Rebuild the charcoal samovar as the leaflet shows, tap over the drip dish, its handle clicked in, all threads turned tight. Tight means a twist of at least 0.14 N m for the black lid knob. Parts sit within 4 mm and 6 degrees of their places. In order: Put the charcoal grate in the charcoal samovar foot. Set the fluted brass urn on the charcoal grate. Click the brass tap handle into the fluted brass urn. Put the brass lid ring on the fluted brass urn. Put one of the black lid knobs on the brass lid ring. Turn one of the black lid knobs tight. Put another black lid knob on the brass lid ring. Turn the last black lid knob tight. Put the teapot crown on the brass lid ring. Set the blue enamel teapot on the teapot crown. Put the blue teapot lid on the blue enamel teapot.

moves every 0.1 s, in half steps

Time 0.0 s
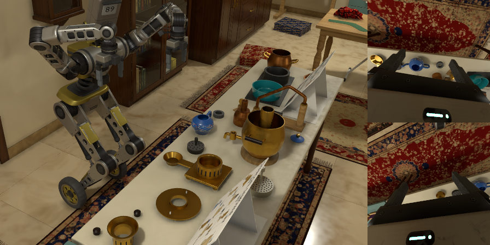C532 R434690637500600500558500581110e364649645 L503695700500600500558500581110e492653770

R500500500500500500460 L500500500500500500460
R495502497501506496460 L514502503496506491460
R486506490501518488460 L533502508489514477467
R476512482501530478486 L563502514480522458500
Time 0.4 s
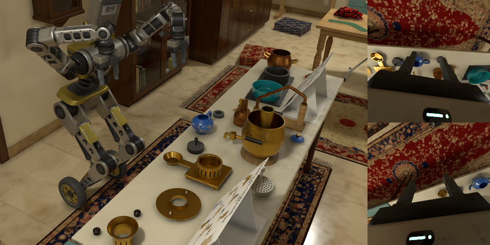C532 R432691635506600500565496576060e360651644 L508695701511599494563497577060e492653773

R469518474502542469500 L591500517474530440500
R468522471503546464500 L608496515475536428500e505502588
R470522470503548462500 L613492512478538422500e506510584
R477522469508546461500 L613490512483538421500e511522579
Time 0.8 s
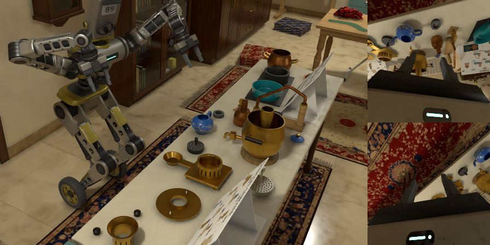C532 R426696629532595496583474550060e342664640 L531695704555578469574472561060e494654791

R485524471512544460500 L611490511487540422500e516536574
R492524475515542458500 L601490507492542424500e528560569
R500522477518540461500 L590490504496542425500e534578562
R509522480522540462500 L580490504500544426500e532590560
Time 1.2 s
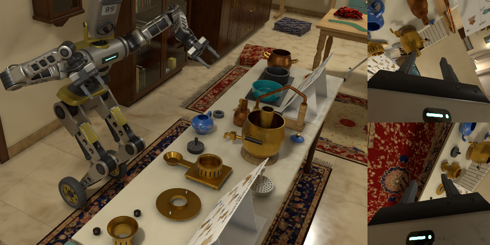C532 R424700624558581493581444519060e333692634 L551692705574538444564435541060e499665806

R516522479526540463500 L567486504504544427500
R517522480532540465500 L552482505508546426500
R519522480535540468500 L539480508512548427500
R525522484540538471500 L526482513520546429500
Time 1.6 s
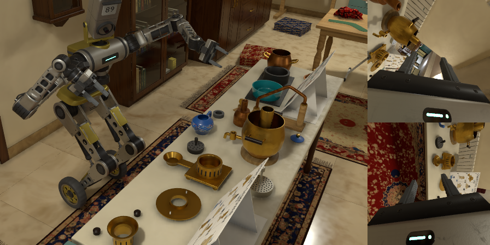C532 R428704620573568491566426486060e342723630 L561689706564508424536409521060e503681816

R533520486544534474500 L516486518528546431500
R542518488547532479500 L506490524536546433500
R550518490550532484500 L498496531541544436500
R556514489550532488500 L489498534544544439500e493498513
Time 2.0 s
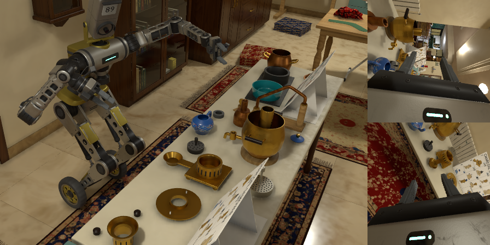C532 R438709617582557493543431442060e345731631 L562687712535505406483402488060e501686822

R559512488551532494500 L482502539551544445500
R559510488551532501500 L476508539558542451500
R555510487549534508500 L467506539563540454500e494466490
R551506486546538514500 L466506537568534457500e494460484
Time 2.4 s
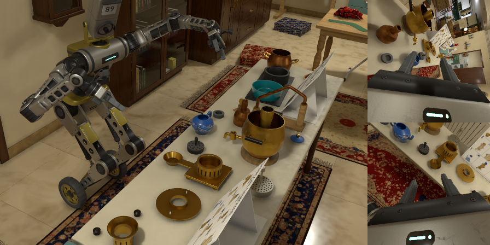C532 R450711614579561495526460412060e351724627 L557688721513538408442428462060e500681822

R546502489541542519500 L465504534572526458500e491450479
R540498496536546521500 L463498526573522456500e490446475
R535496501531548524500 L460496519574516453500e486444472
R526494502523544522500 L466496512565512456500e488454472
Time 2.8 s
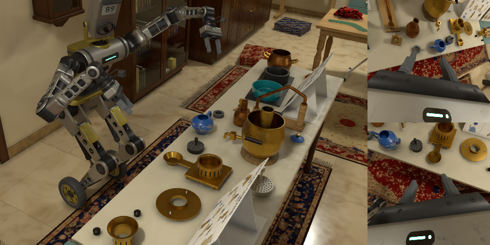C532 R459711614565575488498486401060e369720622 L549688726522575437419478446060e497671817

R516496504516536518500 L472494505549508463500e491466479
R509496504507524512500 L483498502529506476500e493476486
R503498503 L492498500513504489500
hold
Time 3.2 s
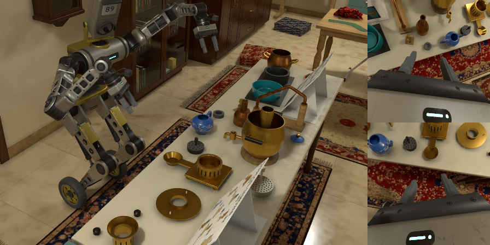C532 R460710614557581483485490402060e379717621 L546687727532581451415501447060e496665814

R500500500500500500500
hold
hold
B501500497
B504500489
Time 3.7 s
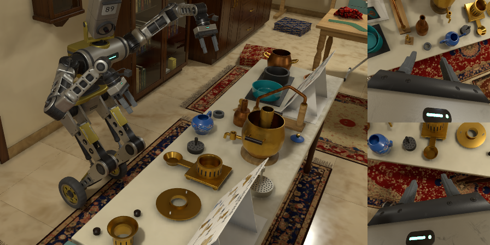C532 R460710614557581483484490402060e378717621 L546687726531581450415500447060e496665814

B509500478
L501502496 B514500466
R499502498 B518499455
B522499446
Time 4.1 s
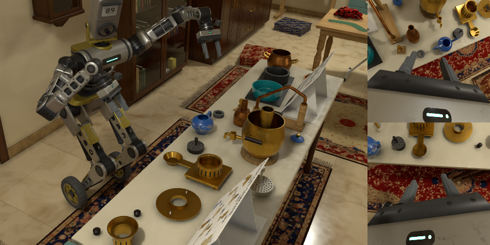C532 R449710603554581477473490404060e371717620 L548687705525581447410500457060e506665801

R498500500 L499500498 B525498438
R500500500 B528498431
R498500500 L499500498 B529498425
B531498422
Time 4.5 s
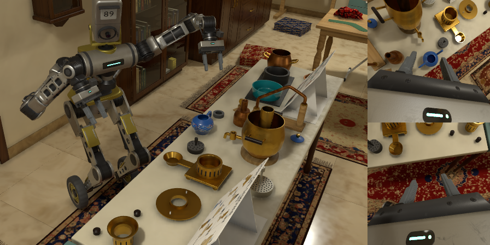C532 R430710589549581467456490411060e354717621 L546687671515581443403500474060e523665770

B531498421
B531498422
B530498424
B529498428
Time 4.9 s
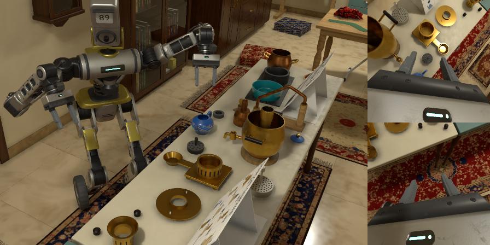C532 R399710576539581456435490425060e336717625 L532687625500581442400500500060e535665730

B526498434
B523498441
B520499450
L501498502 B516500460
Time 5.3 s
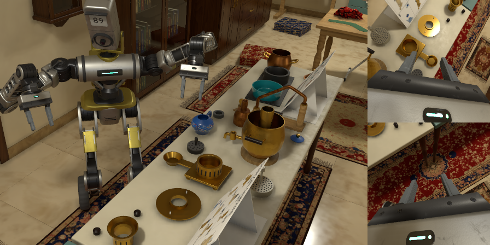C532 R378710571531581450423491437060e322717631 L517687598490581442401500517060e537665699

R502500500 B511500471
R502498500 B507500483
R502498499 L501500502 B504500495
B506500509
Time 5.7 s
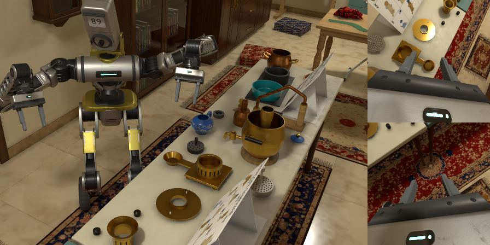C532 R372710570529581448420491440060e319717633 L513687591488581443402500521060e537665689

R502500500 B514500523
R502502499 L502500500 B525501536
B534501548
L504502499500498502500 B541502558
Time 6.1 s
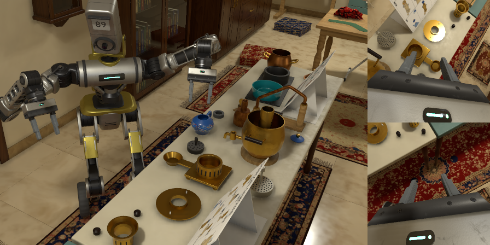C532 R393710555535581452428490431060e329717614 L529687593495581441400500509060e541665692

R502500500 B546503566
L502502500 B550504572
B551504576
R502500499 B551503576
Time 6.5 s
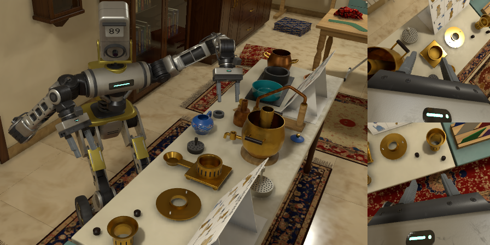C532 R434710532545581461445491417060e358717577 L559687599508581441401500486060e548666698

B550503573
R500500500 B547503568
B541503560
R498498501 B534502550
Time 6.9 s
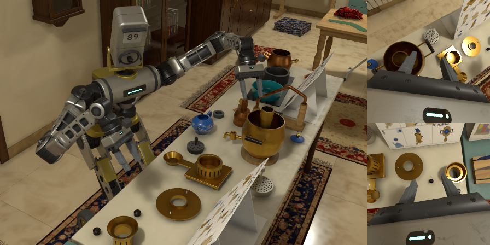C532 R474711520551581470462490408060e392717548 L583687609519581444405499467060e554666706

B526501539
L498498500 B517500526
R496498501 L498498500 B508500512
R494498500 L497498497 B498500510
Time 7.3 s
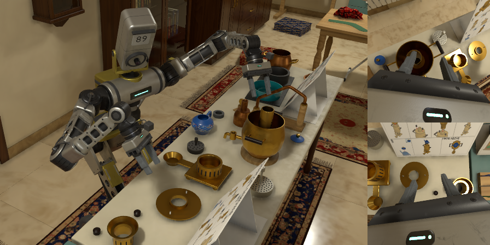C532 R487710517553581474468490406060e408717538 L591687614522581445408499461060e556665709

B490500522
R501500502 L499498504 B482499540
B477499554
R501500502 L499500504 B474499562
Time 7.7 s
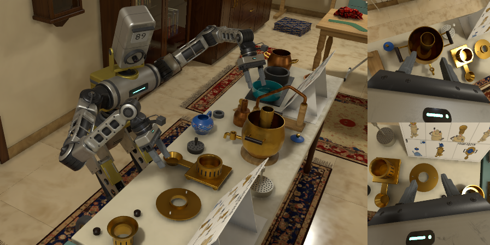C532 R499710529556581481480491402060e415717540 L589687638529581449414500450060e545665724

L500500502 B474498562
B477498554
B483499540
R500500498 B491500522
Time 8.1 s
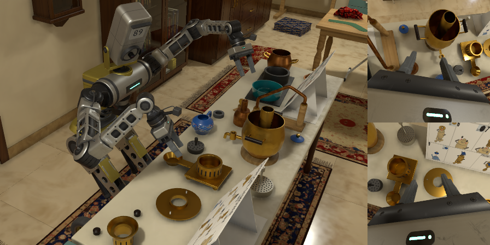C532 R510710544558581489495490401060e427717543 L584687665537581453422499438060e526666746

R500500498 L503502497
R499502496 L501502494502502500500
R499502498
L500500500500500500500
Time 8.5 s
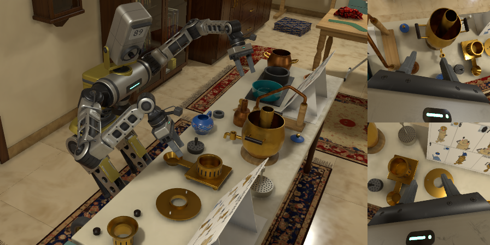C532 R510711544558581489495490401060e428717543 L584687665536581454421500438060e525665747

hold
hold
hold
R508508527510494501490 L517516492502494500490
R517518554520490503500e514504503 L533532484503486503500
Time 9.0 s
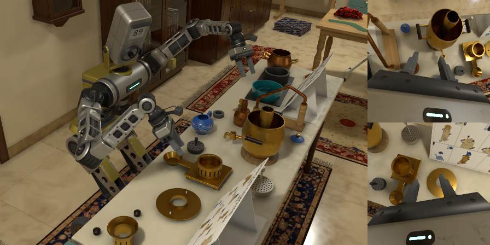C532 R511712548558581495498495400050e429718543 L586689664537581456423500436050e525665746

R526528579515484506500e518498502 L550550473507480506500
R528534594504482507500e533504508 L561558470507476506500
R528538602499480510500 L566564467509474506500e535506428
R524540603499480512500 L568564468506472508500e538518423
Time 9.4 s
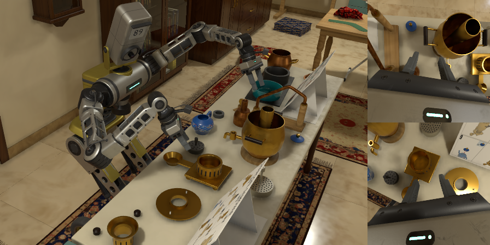C532 R517719568553585505511499401050e436719545 L599702658540586467436500423050e531665733

R518540601498482516500e548494514 L565564465506470508500e536524416
R513540602498484518500e550482515 L561562464504470507500e528522414
R511536604498482518500e557474520 L547554470503480503500
R511536604497480520500e562480526 L531544483502490500500
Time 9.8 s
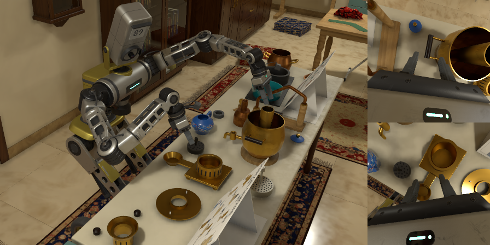C532 R520727587542590509522500403050e447716549 L610713651541588477450500414050e537670716

R515528605496476517500e564474531 L516524494
R519526604494474515500e570476540
R524526603495472513500
R525530599495472513500 L498500500
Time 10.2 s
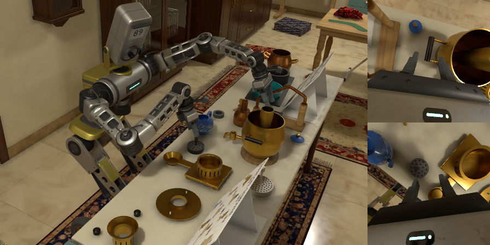C532 R525733612527595512543500410050e463712557 L612716650541588478451500413050e538672714

R520536575496476509500
R514538549499484506500 L500500500
R509526523
R504508507500498500500
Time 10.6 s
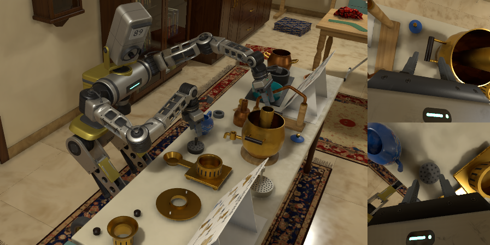C532 R528740622522597513551500414050e471714565 L612717650541588477451500413050e538671714

R500500500
hold
R500504500500500498482
R501520502
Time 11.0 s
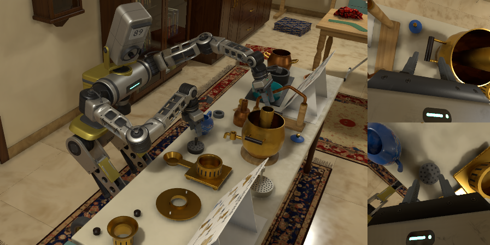C532 R528740622523597513552500414034e470714565 L612717650541588477451500413050e538671714

R503538503
R505550503
R505554503
R505542503
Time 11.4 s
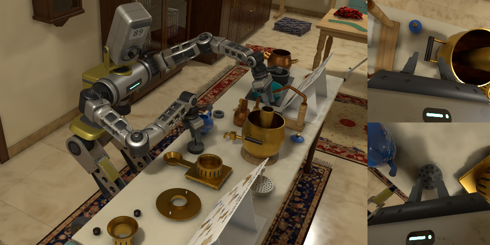C532 R529750623523597513552500414032e469719565 L612717650541588477451500413050e538671714

R504526501
R502512500
hold
hold
R500500500500500500468
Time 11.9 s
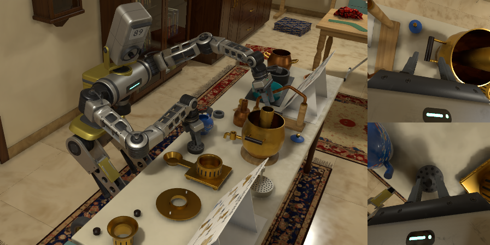C532 R529753623523597513552500414032e469721565 L612717650541588477451500413050e538671714

hold
hold
hold
hold
hold
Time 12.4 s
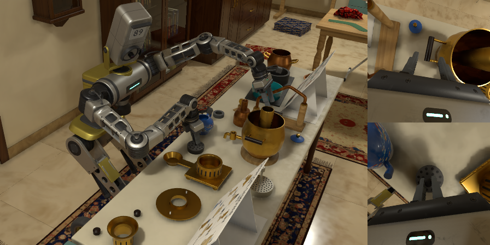C532 R529753623523597513552500414015e469721565 L612717650541588477451500413050e538671714

R500472498
R502442490502502499500
R509420471503506497500
R518418447503510497500
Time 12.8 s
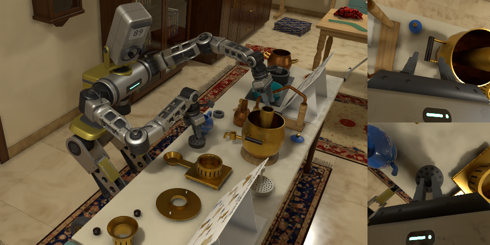C532 R530741618524596514549500413015e469716564 L612717650541588477451500413050e538671714

R522426427501512496500
R524440413501512496500
R522452404500512498500
R519462400500512502500
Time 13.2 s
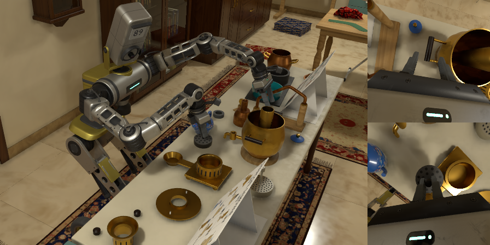C532 R535729599526596512541500409015e466708559 L612717650541588477451500413050e538671714

R522476398497510503500
R525494399497508503500
R525504416
R520508435500504502500
